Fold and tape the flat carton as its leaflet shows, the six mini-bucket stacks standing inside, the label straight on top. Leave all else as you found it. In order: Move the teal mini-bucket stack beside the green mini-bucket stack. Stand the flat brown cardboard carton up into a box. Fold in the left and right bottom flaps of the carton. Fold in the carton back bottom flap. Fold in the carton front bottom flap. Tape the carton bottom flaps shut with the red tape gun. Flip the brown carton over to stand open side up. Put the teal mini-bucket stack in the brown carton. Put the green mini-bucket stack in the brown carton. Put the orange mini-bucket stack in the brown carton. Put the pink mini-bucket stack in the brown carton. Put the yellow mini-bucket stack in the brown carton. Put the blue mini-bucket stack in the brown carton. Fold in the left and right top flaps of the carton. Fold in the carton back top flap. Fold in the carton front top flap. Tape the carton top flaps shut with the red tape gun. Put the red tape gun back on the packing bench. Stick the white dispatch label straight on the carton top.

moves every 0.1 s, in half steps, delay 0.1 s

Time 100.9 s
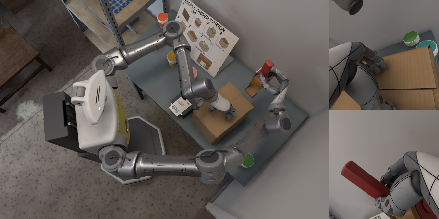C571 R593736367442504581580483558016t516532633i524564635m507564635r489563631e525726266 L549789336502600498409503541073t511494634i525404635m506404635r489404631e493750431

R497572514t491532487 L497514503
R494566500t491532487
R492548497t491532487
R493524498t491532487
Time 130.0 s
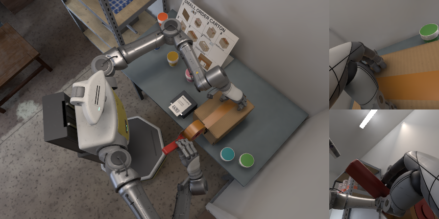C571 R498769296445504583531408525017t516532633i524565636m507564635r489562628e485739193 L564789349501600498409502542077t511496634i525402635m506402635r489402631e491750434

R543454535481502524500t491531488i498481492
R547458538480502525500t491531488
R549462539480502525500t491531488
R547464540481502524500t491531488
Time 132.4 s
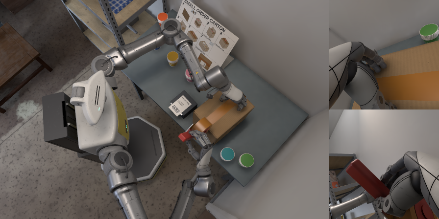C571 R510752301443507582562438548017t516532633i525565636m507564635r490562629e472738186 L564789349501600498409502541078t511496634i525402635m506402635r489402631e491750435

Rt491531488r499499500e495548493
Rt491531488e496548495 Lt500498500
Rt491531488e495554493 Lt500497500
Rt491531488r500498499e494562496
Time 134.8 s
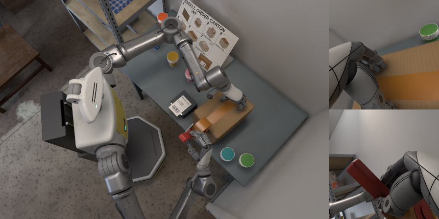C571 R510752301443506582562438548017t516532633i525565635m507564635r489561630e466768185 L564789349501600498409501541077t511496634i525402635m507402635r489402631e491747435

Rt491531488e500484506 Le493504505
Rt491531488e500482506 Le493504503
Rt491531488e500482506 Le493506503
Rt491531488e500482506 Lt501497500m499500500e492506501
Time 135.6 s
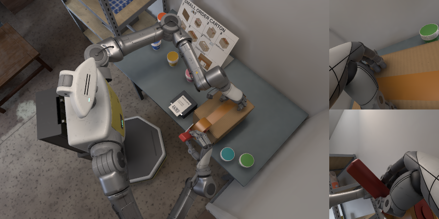C571 R510753301443506582562438548017t516532633i524565635m507564635r489561629e465760187 L564789349501600498409502542078t511496634i525402635m506402635r489402631e490741434

Rt491531488i499478491e501478508 Le491502499
Rt491531488e501480508 Le491502499
Rt491531488e501482508 Le490504497
Rt492532488i496481492e500482511 Lt501496500e489504498
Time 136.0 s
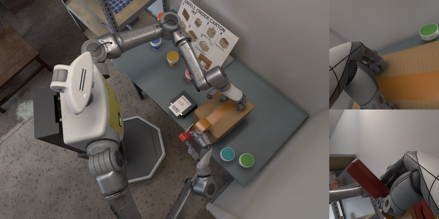C571 R510753301443506582562438548017t515531633i526565636m507564635r489562630e465755189 L564789349501600498409502542078t511496634i525402635m506402635r489402631e489737434

Rt492532487i495482492e500480511 Le488502496
Rt492532487e500478511 Le488500496
R498496501t492532487e502482510 Lt501496501m501500500e488502496
Rt492532487i497480491e501486508 Le490506497
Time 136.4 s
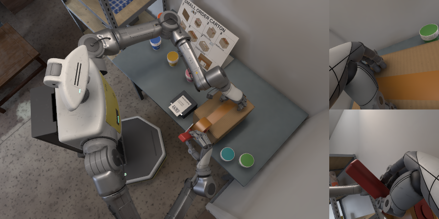C571 R510753301443506582562438548017t515531633i525565636m507563635r489561630e464750190 L564789349501600498409502542078t511496633i525402635m506402635r489402631e488734433

Rt492532487e503490507 Le490508497
Rt492532487e502492506 Le490510497
Rt492532488 L495516504
R499496503t492532488e501496504 Le491514499
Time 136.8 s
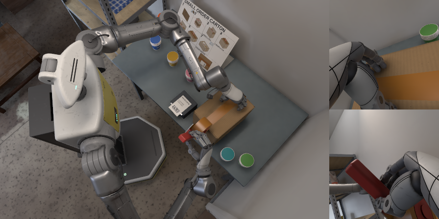C571 R510752301443506582562438548017t515531633i526565635m507564635r489561630e464747192 L564789349501600498409502541078t511496634i525402635m507402635r489402631e487732432

Rt492532488e501498504
Rt492532487 Lm500501500
Rt492532487
Rt492532488
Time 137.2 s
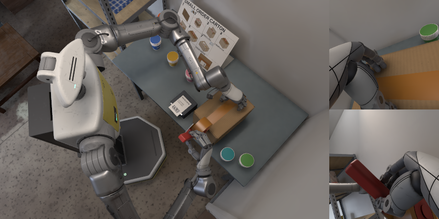C571 R510752301443507582562438548017t515531634i526564635m507563635r489561630e464747192 L564789349501600498409502541077t511496634i525402635m507402635r489402631e487731431

Rt492532488 Lm499501500
Rt492532488 Lt501496501
R500496500t492532487 L499516503
R501496497t492532487 L501516497 B499501502
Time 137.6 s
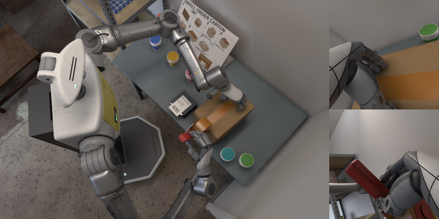C571 R510752301443507582562438548017t515531634i526564635m507563635r489561630e464747192 L564789349501600498409502542077t511496634i525402635m506402635r489402631e487731431

R503498492501502497500t492532487 L505516490499502496500 B497502504
R506498487t492532488 L509516484 B495504507
R507496480502504499500t492532488 L512516476496502495500m501499501 B494505509
R510496477500504500500t492532487 L514516471496504495500t501495501 B493506511
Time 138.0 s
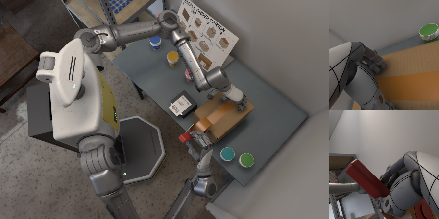C571 R510753301443507582562438548017t515531634i526565635m507563635r489561630e464746193 L565789348501600498409501542078t511496634i525402635m506403635r489402631e486731430

R513496472500504500500t492532487 L518516463497506497500 B492507512
R515496466502506499500t492532487 L524516456499506496500 B490508514
R516498464501506497500t492532487 L525516454499506496500 B489509516
R517498461501506497500t492532487i496480491 L526516449499506496500t500498500i500501500 B489510517
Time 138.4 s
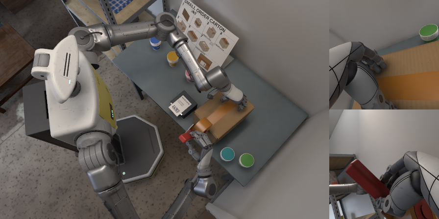C571 R510752301443507582562438548017t515531634i526564635m507563635r489561630e462743195 L565789348501600498409501542077t511496634i525402635m506403635r489402631e483730427

R518496459502508499500t492532487 L529516448496506495500t500497500i500503500m500501500 B488510518
R520498458502508499500t492532488m500496499 L530516445497508497500t500493500i500505501m500503500 B488510518
R518498457501506497500t492532488i498479491 L530516445499508496500t500493500m500502500e518504431 B488510518
R518498459499506498500t492532488i498478491 L530516445498508494500t500494500i500501500m500501500e518502431 B488510518
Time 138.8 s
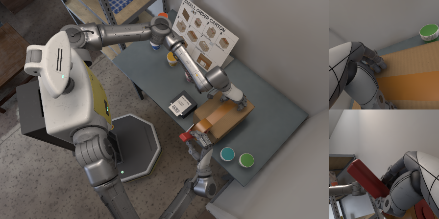C571 R510752301443506582562438548017t515531633i524565635m507563635r489561629e461740199 L565789348500600498409501542076t511496634i525405635m506403635r489402631e477729421

R518498459500508500500t492532487 L530516445499506496500t500496500i500499499e515502428 B487510519
R517498461502508499500t492532488 L527516449499506496500i500498499e512504427 B488510518
R516496464502506499500t492532487 L527516453496506495500t500497500i500498500 B489510516
R515496466502504499500t492532487 L525516458497506497500i500498500m500501500 B490509515
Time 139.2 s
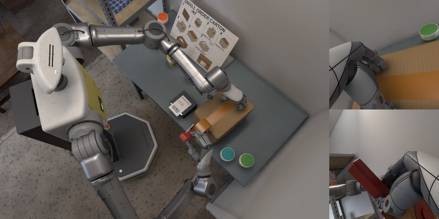C571 R510752301444507582562438548017t515531634i523565635m507563635r489561629e459736203 L564789348501600498409501541075t511496634i525406635m507402635r489402631e471727413

R514498469502504499500t492532487 L524516461499504496500t500498500 B491507514
R513498473501504497500t492532487 L519516467499504496500i500499500m500500501 B492506512
R511498479501504497500t491532487 L517516472499504496500t500498501 B493506510
R507498484t491532488i499478490 L512516480 B495505508
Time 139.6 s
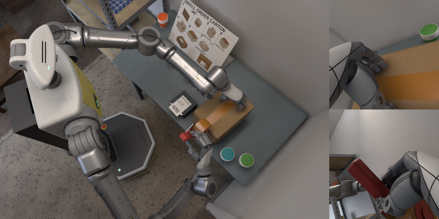C571 R510752301443507582562438548017t515531633i523565635m507563635r489561629e459734206 L564789349500600498409501541077t511496633i525404635m507403634r489402631e465725404

R505498490500502500500t491532488 L506516489499502496500t500498501 B497503505
Rt492532487 L505516496 B498502503
Rt492532487i496480491
Rt492533487i495481492 L498516505t500498500
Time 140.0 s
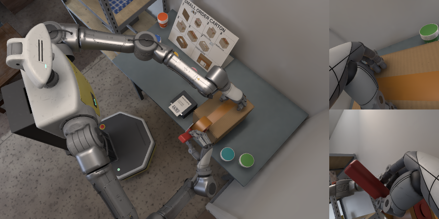C571 R510752301443507582562438548017t515531634i527564635m507563635r489562630e458733208 L564789349501600498409502541077t511497634i525403635m507404635r489402631e462724398

R499496503t492533487
Rt492533487
Rt492532487
Rt492532487i497479491m500496498
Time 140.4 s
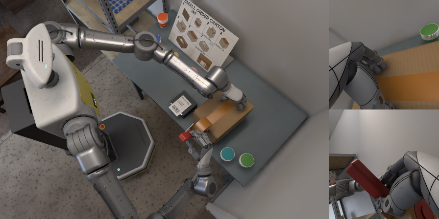C571 R510752302443507582562438548017t515531634i525565635m507563635r489561629e458733208 L564789349501600498409502541077t511497633i525403635m507404635r489402631e462724398

Rt492532487
Rt492532487
Rt492532487
Rt492532487
R492496497t492532487 L499486503500500500500i500499500
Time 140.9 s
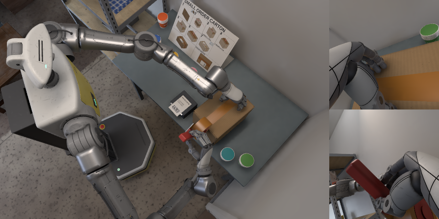C571 R510752301443507582562438548017t515531634i525565635m507563635r489561629e458733208 L564789349501600498409502541077t511497633i525403635m507404635r489402631e462724398

R477494485t492532487 L500452504t500499500m500498500r500499500e509460512
R459496484499502503500t492532487 L503424507t500501500i500498500m500498500r500498500e514432520
R443506503495506508500t492532487 L508412521t500502500i500498500m500498500e514424508
R438520528489512517500t492532488 L510424522i500498500m500498500e509440484
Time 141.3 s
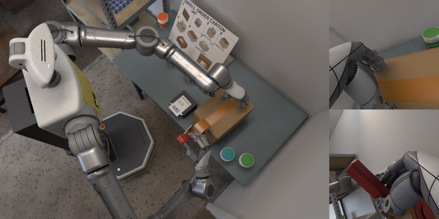C571 R507752299443507582563440548017t515531634i525565635m507563635r489561629e455730205 L566781350501600498409501541077t511496634i525402635m507402635r488401631e464717402

R446532549485516523500t492532488 L505456513e506470476
R455542560484518525500t492532487
R459544567484518525500t492532487
R458542568482518526500t492532487
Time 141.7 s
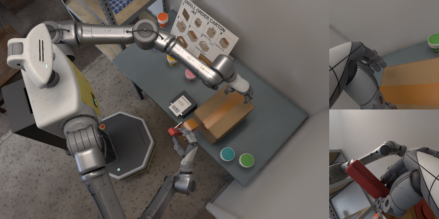C571 R496759308451507587577456546017t515531634i525564635m507563635r489561629e447729201 L568772352501600498409502541081t511497634i525401635m507400635r488400631e465708401

R453540567482518526500t492532488
R449536569483516524500t492532487
R446530577489508515500t492532487
R444526582494500507500t492532487
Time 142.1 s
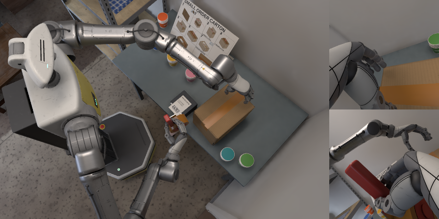C571 R487769323461509592589478540017t515531634i525564635m507563635r489562630e438739202 L568772352501600498409502541081t511497634i525401635m507400635r488400631e465708401

R441522587496494501500t492532487
R440518590500490500500t492532487r501497499
R438516590499490498500t492532487 L494498502
R438518590499490498500t492532487
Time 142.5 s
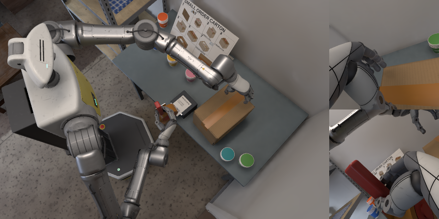C571 R475774341458510590588483543017t515531633i525564635m507564635r489562630e435756210 L568772352501600498409502541081t511497634i525401635m507400635r488400631e465708401

R439516592499490498500t492532487r500497499
R449516597497488497500t492532487
R469512602491482493500t492532487
R488510608485478489500t492532487
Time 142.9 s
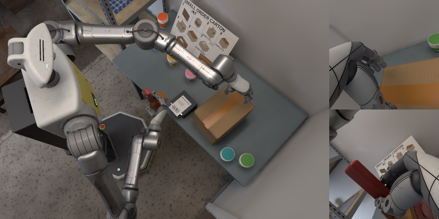C571 R462778360451511587585483550017t515531633i525564635m507564635r490562630e435772223 L568772352501600498409502541081t511497634i525401635m507400635r488400631e465708401

R500508611482476488500t492532488
R503506613482474486500t492532487
R505506614481474484500t492532487
R505506614479474485500t492532487
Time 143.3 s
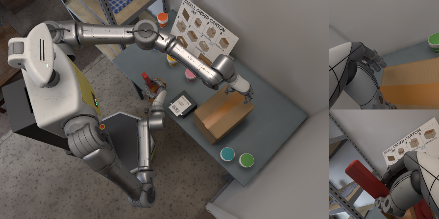C571 R460781383439525575573483566017t515531634i525564635m507564635r490562630e457777242 L568772352501600498409502541081t511497634i525401635m507400635r488400631e465708401

R503504614479476485500t492532488
R503506613479476485500t492532488e623436630
R495514605480478482500t492532488e604430631
R489520588482484481500t492532488
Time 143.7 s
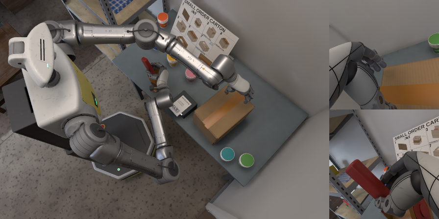C571 R461785406429541558558487580017t515531634i525564635m507564635r490562630e484768269 L568772352501600498409502541081t511497634i525401635m507400635r488400631e465708401

R479526555484492480500t492532487
R471526530488498481500t492532487
R470516518491502482500t492532487
R469512519488502481500t492532488
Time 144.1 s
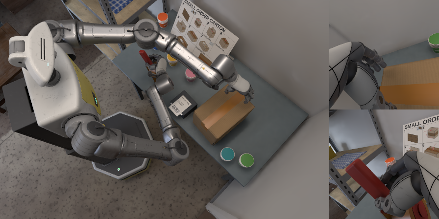C571 R457791418431555547550490586017t515531634i525564635m507564635r490563630e490764285 L568772353501600498409502541081t511497634i525401635m507400635r488400631e465708401

R461516526487500477500t492531488
R453522533485500473500t492531488
R451528534483502472500t492531488
R452532531483504472500t492531488
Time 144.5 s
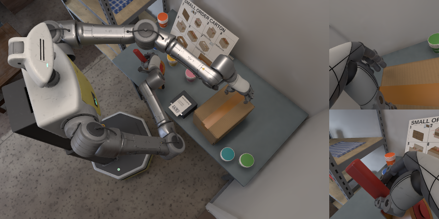C571 R450795423441569541549490587017t515532634i525565635m507564635r490562630e486769294 L568772352501600498409502541081t511497634i525401635m507400635r488400631e465708401

R456534530485504472500t492531488e478510566
R458536529485504472500t492531488e479504568
R462538530483504472500t492531488e475506570
R464540529483504472500t492531488e469506570
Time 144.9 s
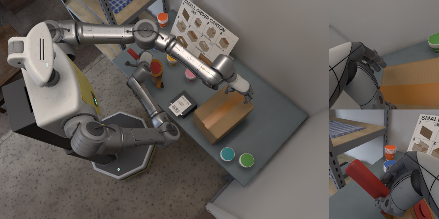C571 R441804429458585533550491586017t516532633i525565635m507564635r490563630e481772308 L568772352501600498409502541081t511497634i525401635m507400635r488400631e465708401

R466542528483504472500t492531488e468504566
R470544527484504474500t492531488
R471546526484504474500t492531488
R475548525483504472500t492531488
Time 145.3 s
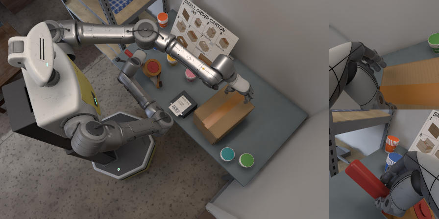C571 R435814435477595521551493586017t516532633i525565635m507564635r490563630e473773323 L568772352501600498409502541081t511497634i525401635m507400635r488400631e465708401

R476552522483502472500t492531488e471484569
R479554519484502474500t492531488e479470573
R483554517482502475500t492531488e468478566
R485550512482502477500t492531488e456492553
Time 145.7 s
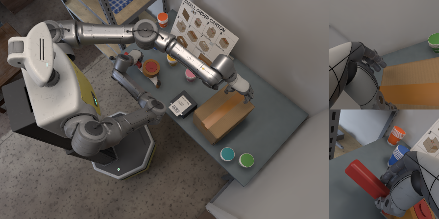C571 R431826439497600508552494585017t516532633i525565635m507564635r490563630e466771337 L568772353501600498409502541081t511497634i525401635m507400635r488400631e465708401

R488540507488500481500t492531488
R491526504491500488500t496519494i498487495m500497499r500497499
R496512501496500495500t499503499i500498499m500499500r500500501
Rt500499500i500501500m500501500r500501500
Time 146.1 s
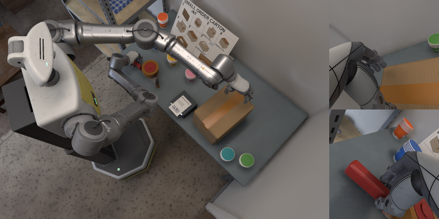C571 R430835441511599497552497585017t515531634i525565635m507564635r490562630e457770346 L568772353501600498409502541081t511497634i525401635m507400635r488400631e465708401

Rr500502500
Ri500501500m500502500
Rt500500499i500501500m500502500r500502500
Rt500497499i500505500m500505500r500504500
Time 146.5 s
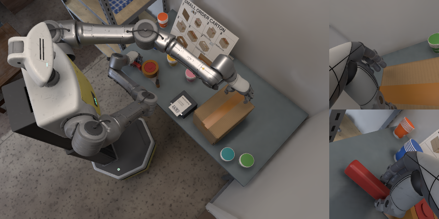C571 R430836441511599497552497585021t515529634i526566635m507565635r490564630e457770346 L568772353501600498409502541081t511497634i525401635m507400635r488400631e465708401

Rt499494500i500510500m500510500r500510501
Rt498490500i500512500m499512500r500511501
Rt498490501i499512500m499513500r499514501
R497498499i499508500m499509500r499511500
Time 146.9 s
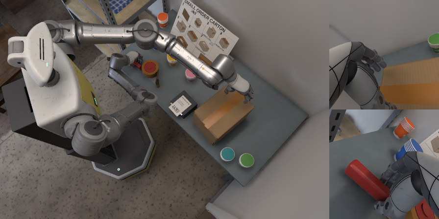C571 R430836441511599497552497585035t514523633i526575635m507574635r490573631e457770346 L568772353501600498409502541081t511497634i525401635m507400635r488400631e465708401

Rt500497501r499508500
Rt500501500i500502500
Rt500501500
Rt500501500
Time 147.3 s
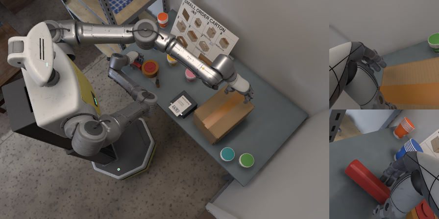C571 R430836441511599497552497585050t513518634i525583635m506583635r489584631e457770346 L568772353501600498409502541081t511497634i525401635m507400635r488400631e465708401

hold
R499486498
R497454499
R497428499e524478508
R498418501e528470513
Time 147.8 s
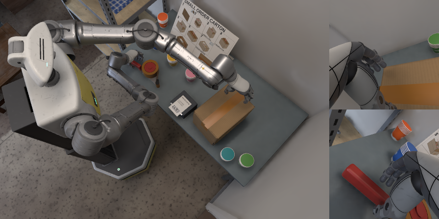C571 R429830441511599498552496585050t513518634i525584635m506583635r489584631e458769346 L568772353501600498409502541081t511497634i525401635m507400635r488400631e465708401

R500432500e528464517
R500462500e518474512
hold
R497498499
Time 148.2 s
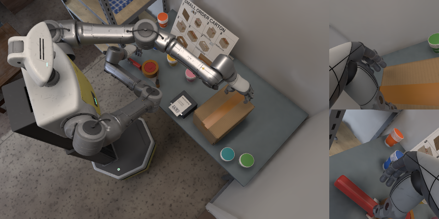C571 R430818441511599498552496585050t513518634i525584635m506583635r489584631e463763349 L568772353501600498409502541081t511497634i525401635m507400635r488400631e465708401

hold
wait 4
R506496476499500503500t500498500i500503500m500503500r500503500
R514494452498502505500t499495500i500505500m500505500r500505500e538504464
R527494425498504507500e559498447
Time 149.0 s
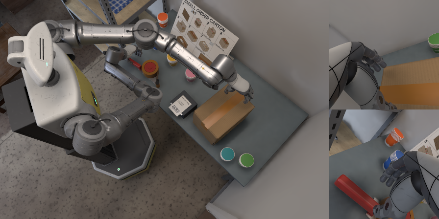C571 R430818439510599497552497585050t513518634i525584635m506584635r489585631e464763347 L568772353501600498409502541081t511497634i525401635m507400635r488400631e465708401

R534492405497504510500e566498427
R537490396496504512500e565502413 L495496498
R536490394494504513500e558504407
R536492394494504511500e554502402
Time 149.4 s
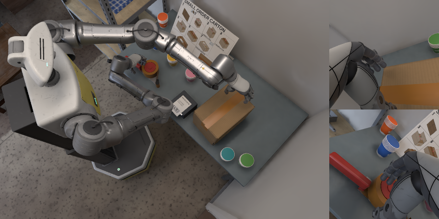C571 R437817421503600496554502584059t512513634i525588635m506588635r488589631e477764333 L568772352501600498409502541081t511497634i525401635m507400635r488400631e465708401

R537492396495504510500e548496398
R536492398496504512500e545490395 L494498502
R538490398494504513500e542484392
R542490398496502512500e538478382
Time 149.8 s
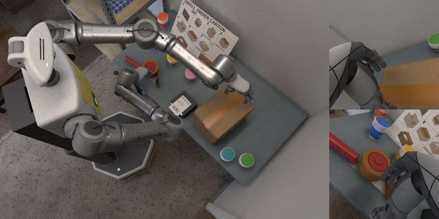C571 R445815398495600494556508582059t512513634i525588635m506588635r488589631e488764311 L568772352501600498409502541081t511497634i525401635m507400635r488400631e465708401

R547490398502500512500e533468369
R552490401507498512500e527458354
R555488404511494511500e518446345
R558488407515494511500e509430344
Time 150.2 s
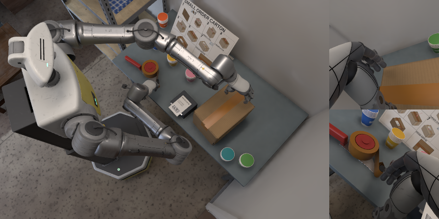C571 R455813377486599495555512582059t512513634i525588635m506588635r489589631e495758283 L568772352501600498409502541081t511497634i525401635m507400635r488400631e465708401

R559488409515494511500e503414351
R561486408515494511500e491406360
R560486406515494511500e477406367 L493496503t500497500i500502500m500502500r500502500
R560488406516494513500e466408384 L481498505497494497500t501494500i500505500m500505500r500506500
